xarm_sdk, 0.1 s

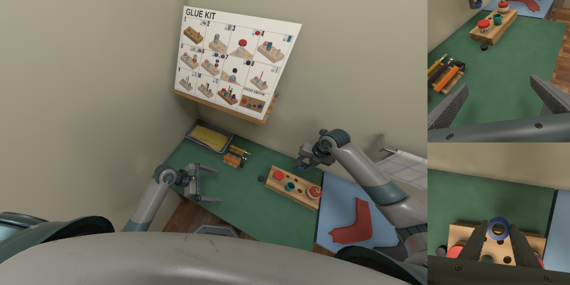R 516 -417 108, 10 -4 -99, -39 -92 0, 45. L 364 14 119, 15 -75 -65, -98 -19 0, 127. Base. Head 6 54. Camera 126 6 799, 58 6 -81, 10 -100 0
right.set_servo_cartesian([515.7, -417.1, 108.1, 180.0, -6.4, -23.0])
right.set_gripper_position(297)
left.set_servo_cartesian([364.2, 13.6, 119.1, 179.9, -49.7, -78.7])
left.set_gripper_position(843)
base.move(0.0, 0.0, 0.0)
head.move(5.7, 54.3)

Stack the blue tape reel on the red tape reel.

right.set_servo_cartesian([471.3, -437.6, 125.9, 179.9, -6.0, -22.9])
right.set_gripper_position(276)
left.set_servo_cartesian([364.2, 13.7, 119.1, 179.9, -49.7, -78.7])
base.move(0.2, 0.1, 0.0)
